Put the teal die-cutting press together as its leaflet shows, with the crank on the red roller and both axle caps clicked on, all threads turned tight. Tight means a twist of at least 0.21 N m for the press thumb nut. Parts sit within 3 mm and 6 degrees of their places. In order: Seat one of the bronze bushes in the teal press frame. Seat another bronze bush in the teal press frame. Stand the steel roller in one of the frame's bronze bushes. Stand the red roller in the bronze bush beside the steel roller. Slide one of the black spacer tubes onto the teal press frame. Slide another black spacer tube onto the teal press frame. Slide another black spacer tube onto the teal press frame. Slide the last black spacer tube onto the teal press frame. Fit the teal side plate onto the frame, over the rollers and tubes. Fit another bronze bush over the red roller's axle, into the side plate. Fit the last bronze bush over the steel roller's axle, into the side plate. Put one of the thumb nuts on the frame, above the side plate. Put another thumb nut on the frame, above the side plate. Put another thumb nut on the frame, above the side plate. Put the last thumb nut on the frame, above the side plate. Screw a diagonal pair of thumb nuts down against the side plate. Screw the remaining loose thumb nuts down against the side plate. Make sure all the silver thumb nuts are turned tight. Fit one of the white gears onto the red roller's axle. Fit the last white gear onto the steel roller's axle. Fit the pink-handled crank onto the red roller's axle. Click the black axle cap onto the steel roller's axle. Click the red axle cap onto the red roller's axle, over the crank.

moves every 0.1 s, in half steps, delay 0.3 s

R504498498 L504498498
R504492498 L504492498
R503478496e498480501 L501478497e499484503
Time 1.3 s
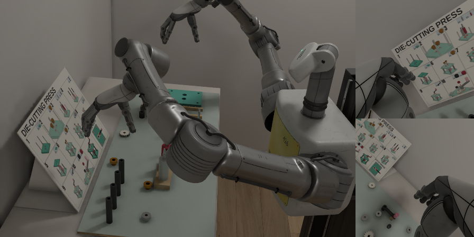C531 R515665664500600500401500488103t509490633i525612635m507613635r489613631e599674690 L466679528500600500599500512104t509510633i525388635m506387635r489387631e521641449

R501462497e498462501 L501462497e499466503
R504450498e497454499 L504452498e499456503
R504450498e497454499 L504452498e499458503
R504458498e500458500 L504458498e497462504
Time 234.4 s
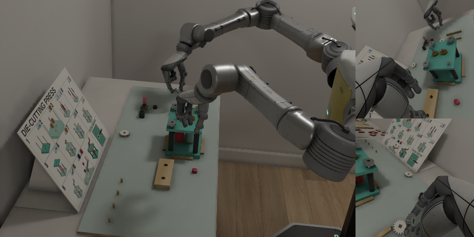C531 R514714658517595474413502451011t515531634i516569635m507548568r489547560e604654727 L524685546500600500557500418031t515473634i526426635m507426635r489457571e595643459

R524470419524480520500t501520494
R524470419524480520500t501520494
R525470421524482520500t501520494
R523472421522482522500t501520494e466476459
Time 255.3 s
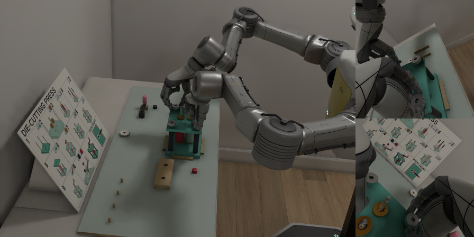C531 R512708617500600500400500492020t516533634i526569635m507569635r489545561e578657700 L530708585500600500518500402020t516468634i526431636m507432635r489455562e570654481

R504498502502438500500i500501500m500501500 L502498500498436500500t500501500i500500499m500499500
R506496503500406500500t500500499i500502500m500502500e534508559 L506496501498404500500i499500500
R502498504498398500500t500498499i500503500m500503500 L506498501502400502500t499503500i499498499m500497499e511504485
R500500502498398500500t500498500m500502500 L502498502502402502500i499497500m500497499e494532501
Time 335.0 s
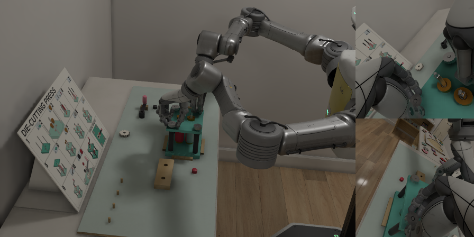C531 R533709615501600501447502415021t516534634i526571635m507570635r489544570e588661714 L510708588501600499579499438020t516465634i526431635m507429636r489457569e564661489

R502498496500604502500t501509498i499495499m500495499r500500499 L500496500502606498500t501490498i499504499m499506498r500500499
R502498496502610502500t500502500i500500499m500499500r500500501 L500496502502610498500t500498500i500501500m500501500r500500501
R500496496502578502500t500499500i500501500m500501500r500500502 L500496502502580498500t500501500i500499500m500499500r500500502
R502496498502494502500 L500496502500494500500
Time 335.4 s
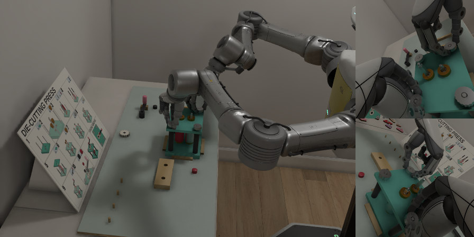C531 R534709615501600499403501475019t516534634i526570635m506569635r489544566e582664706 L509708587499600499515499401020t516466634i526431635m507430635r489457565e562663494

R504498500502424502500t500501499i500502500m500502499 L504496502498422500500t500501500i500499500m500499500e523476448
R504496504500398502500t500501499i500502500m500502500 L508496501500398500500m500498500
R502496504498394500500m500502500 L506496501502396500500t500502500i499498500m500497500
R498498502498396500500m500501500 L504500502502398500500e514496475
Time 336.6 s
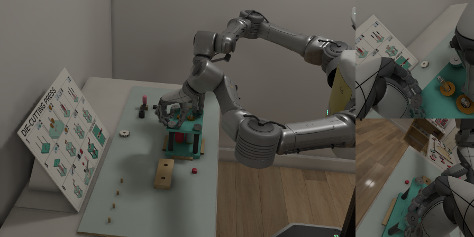C531 R533709615499600501497501400024t515531634i526572636m507572636r489544571e583665708 L510708588501600501599499486024t515469634i526428635m507428636r489457571e559663499

R506496497500604500500t501514496i499489498m500494498r500500497 L504498498500606500500t501485496i499505499m500505498r500500497
R506498497498602500500t501517495i498489497m499491497e514506517 L500498498502604500500t501483495i499508498m499509496
R504498500498602502500t501517495i498491497r500500497e496530498 L500498500502604500500t501486496i499508498m499510497r500500497
R504498498498604502500t501518495i498490497m499491497r500500497 L500498500502604500500t501485496i499509498r500500497
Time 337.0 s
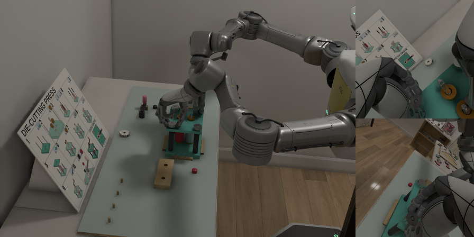C531 R533709615500600501467501406021t516533634i526570636m507570635r489544571e588661713 L510708588501600499591499458022t516467634i525429635m507429636r489457571e563663491

R504496498498604502500t501517495m500492497r500500497 L500496500502602500500t501485495i499508498m500509497r500500497
R502496498500594502500t501517495r500500497 L500496502502594500500t501485495r500500497
R502496498502558502500t501517495r500501497 L502496502502560500500t501484495r500499497
Rt501517495r500501497 L504496502502522498500t501484495m500508497r500499497
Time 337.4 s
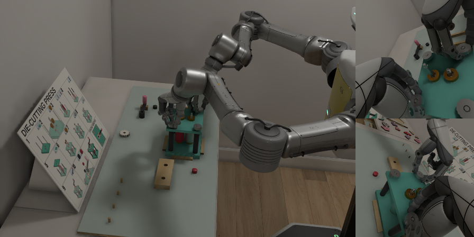C531 R534709615501600499411500454019t516534634i526569636m506568635r489544566e585665710 L509708587500600499537499407020t516466634i526431635m506430636r489457567e564662490

R502496498500504502500t501518494r500501497 Lt501484495r500499497
Rt501518494r500501498 Lt501484495r500499498
Rt501518494r500501498 Lt501484495
R502496498500510500500t501513496i499494498m500495497r500501499 L502496502500510500500t500489497i499505499m500505498
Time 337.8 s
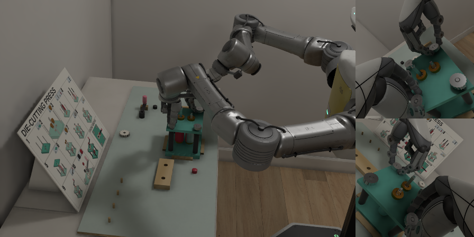C531 R534709615500600500401500487019t516533634i526569636m507568635r489545563e581665706 L509708587500600500502500400020t516467634i526431635m506431636r489456563e562665494

R502496498500550500500t500504499i500498499m500498499r500500501 L502498502500550500500t500497499i500501499m500502499
R502496498500570500500t500499500i500501500m500501500r500499501 L502498502500570500500t500501500i500499500m500499500r500501501
R500496498502510500500e493496489 L502498502500510500500e493498515
R502498498502434500500t500499500i500501500m500501500 L502496502498434500500i500499500m500499500e522474454
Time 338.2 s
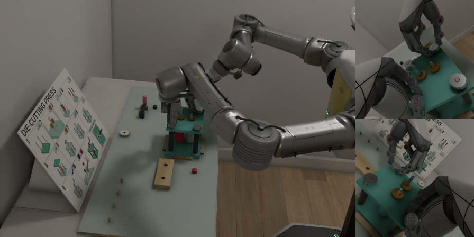C531 R534709615500600499400500494020t516533634i526569636m507568635r489546560e579665702 L509708587500600499496499400020t516467634i526431635m506430636r489455561e560666497

R504496502500400502500i500502500m500501500 L506496499498400500500t500500499i500499500m500498500
R504498504498394500500t500498500i500504500m500503500 L506496501500394502500t500503500i500498500m500497500
R500498504498394500500t500497500i500504500m500504500r500499503e541494550 L504498502502396502500i500498500m500497500e517488468
R498498502498396500500m500504500r500499506 L504500502502398502500m500498500r500500501e503522490
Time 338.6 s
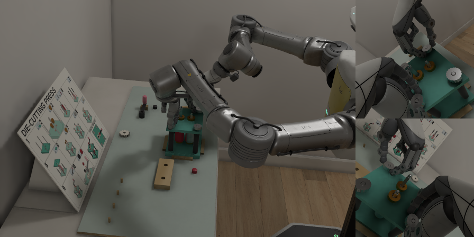C531 R533709614500600501401500485024t515530635i526570636m507570636r489545562e582665707 L509708587500600498505498400024t515469634i526429635m506429636r489456562e562662493

R498498502498396500500t500499500m500502500r500499506 L504500502502396502500r500501505
R498498502498396498500t500502500i499498500m500499500r500500507 L502500502500392502500m501501499r500501509
R498496500496392498500t501506500i499495500m500495500 L500498502498390502500t501497500i500504500m501505499
R500496498496390498500t501506500i500494500m500494500r500500503 L500498504498390502500t501496500i500505500m500505500
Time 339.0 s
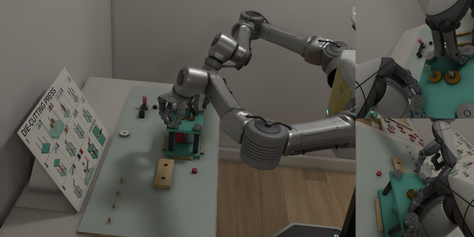C531 R534709615500600502440501420031t515527634i526574636m506575636r489544566e588662714 L510708588501600499573498431029t515471634i526427635m506426636r489456563e564663490

R504496498498444498500t501505500i500499500m500494500 L502498502498446502500i500505500m500504500
R504498498500532498500t500500499m500494500 L504498500498534502500t500497500i499500500m500499500
R506496499502590500500t500505499i499495499m500498499r500500499 L506496497498588502500t500496499i499502499m500502499e525500441
R508496499500604500500t501511497i499490498m500496498r500500497 L504496498500604502500t501490497i499505498m500505498r500499497
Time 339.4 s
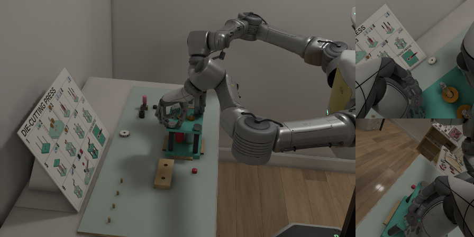C531 R533709615500600500510500401022t515532635i526571636m506570636r489544571e582666707 L510708588501600501600499500023t515469634i526430636m507429636r489457571e559663500

R506498499498604502500t502518495i499488497m500493496 L502498498500604500500t501486495i499510497m500510496r500500497
R504500498498604502500t501517495m500491496r500500497 L500498498502604500500t501487496r500500497
R504498498498602502500t502517495m500491496r500500497 L500496498502604500500t500487497r500500497
R504498496498602502500t501517495r500500497 L500496498502604500500t500486496r500500497
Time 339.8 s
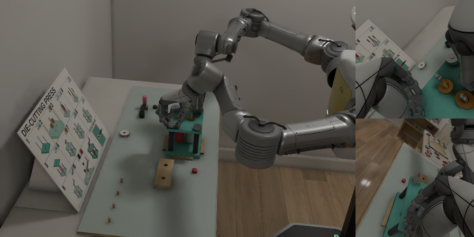C531 R533708615501600501452501412020t516533634i526570636m507569636r489544570e588660714 L510708588501600499582499443021t516466633i526430635m507429635r489456570e564662490

R504498496500604502500t501513496i498492498m500493497 L500496500502604498500t500490497i499506498m499506498
R502498496502608500500t500505499i499497499m500498499r500500501 L500496500502608498500t500496499i500502500m500502500r500500501
R502498496502596502500t500499500i500501500m500501500r500500502 L502496502502596498500t500500499i500499500m500499500r500500502
R502496496502522502500 L502496502502522498500
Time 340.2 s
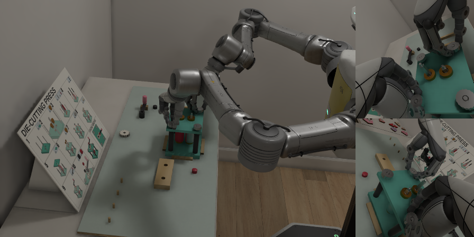C531 R534709615501600499405500469019t516533634i527569636m507569635r489544566e583662708 L509708587499600498520498402020t516467634i526431635m507430635r489456566e562664493

R502498498502440502500i500502500m500501500e528500545 L502498502500438500500t500501500i500499500m500499500
R504496502500400502500t500501500m500501500 L506496501498400500500i500499500m500498500e530468437
R504496504500394500500t500499499i500504500m500503500 L506496501500396500500t500501500i499499500
R500498504498396500500t500497499i500504500m500504499 L504498502502398502500e517484468
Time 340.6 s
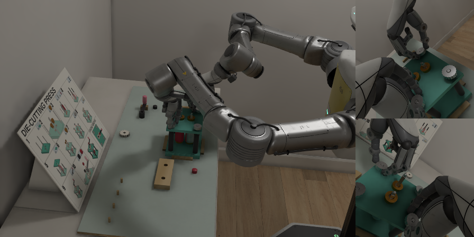C531 R533709614501600499400501505024t515530635i527570636m507570636r489544567e580661703 L509708587500600499485499401023t516468633i526429635m507429635r489456567e561666496

R498498502498396500500 L504500502502398502500i500499500e503520490
R498498502498396500500m500502500 L504500502502396502500r500500501
R498498500498398500500i500499500m500500501r500500502 L502500502500396502500
R498496500498396498500t500502501i499495500m500497501r500500504 L502498502498394502500t500500501i500503500r500500504
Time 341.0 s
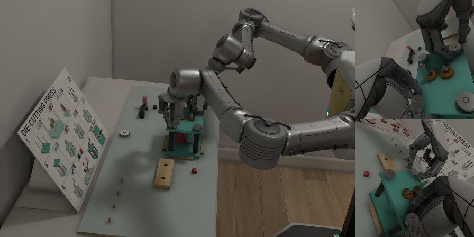C531 R534709615500600501424501435029t515529634i526575636m507574635r489544568e588660714 L510708587501600499557499418026t515469633i526428635m507427635r489456568e565662488

R500496498498392498500t501505501i499493500m500494500 L502498504498390502500t500499501i499500500r500500503
R502496496496428498500t501508501i499493500m500494500 L500498504498430502500t500498501
R502498498498514498500t501505500i500499499m500494499 L502500500498516502500t501497500
R504498500502582500500t500501499i500496499m500499499 L504498498498582500500t500499500i500501500e521502450
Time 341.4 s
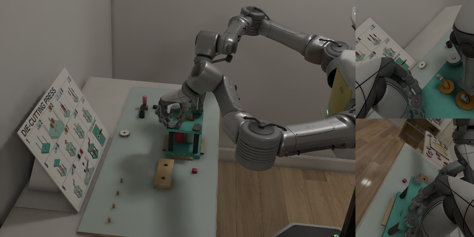C531 R533709615500600501491501400028t515529634i526573636m507573636r489543570e584662709 L510708588501600501598499481026t515469634i526429636m507427635r489457570e560664498

R506498499502604500500t500506498i499492498m500497499r500500499 L504496496498604500500t500494498i500504499m500503499r500500499
R506498497498604500500t501513496i498489497m499494497r500500497e520498524 L502496498500606502500t501488496i500507498m500506498r500500497
R504498498498604502500t502517495i498489497m499490496e501532506 L500498498502604500500t501484495i499509497m500508497
R504498498498604502500t502517494r500500497 L498498498502602500500t501486496i499508498r500500497
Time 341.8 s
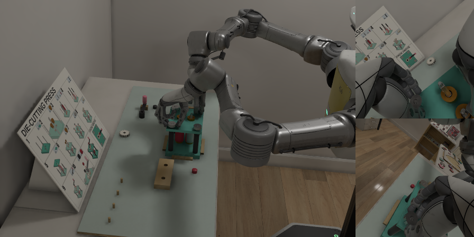C531 R533709615500600501473501404022t516532634i526571636m507570636r489544571e587657713 L510708588501600499593499463025t515468634i525428635m507427635r489456571e562664492

R504498498498604502500t501517495m500492497r500500497 L498498500502602500500t501486496r500500497
R502496498500604502500t501514496i498491498m500494498 L498498500504604498500t501488497i499506499m500505499
R502498496500606502500t500506499i499496499m500497499r500500501 L500498502502608498500t500495499i499502500m500502500r500500501
R502498496502604502500t500499500i500500499m499500500 L500496502502606498500t500500499i500499500m500499500
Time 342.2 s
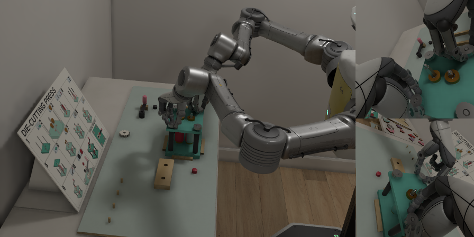C531 R534709615501600500414501449019t516533634i526569636m506569635r489544568e585662711 L510708587500600498542498409020t516466633i526431635m507429634r489456568e564663490

R502496498502538502500i500501500m500501500 L502496504502540498500t500501500
R502498500502452502500i500501500e521504532 L502498504500452500500i500499500m500499500
R504496502502404500500t500501500i500502501m500502500 L506496501498404500500i500499500m500499500
R504496504500394500500t500500499i500503500m500503500 L506496501500396500500
